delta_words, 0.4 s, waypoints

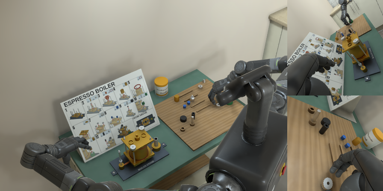R 318 1235 1324, 0 100 0, -100 0 2, 33, tips 15 23 124, 24 71 125, 6 71 125, -10 40 66, -21 39 59. L -317 1072 857, 19 96 21, -61 28 -74, 96, tips 15 12 123, 21 -106 124, 4 -106 125, -13 -107 122, -28 -104 102. Base. Camera 1281, -4 66 75, 100 6 0

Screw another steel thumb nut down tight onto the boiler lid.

R right 1 down 20 near 1 tipaway 0t500501500i500500500m500499500r500500500l500500499 L right 0 B500500500
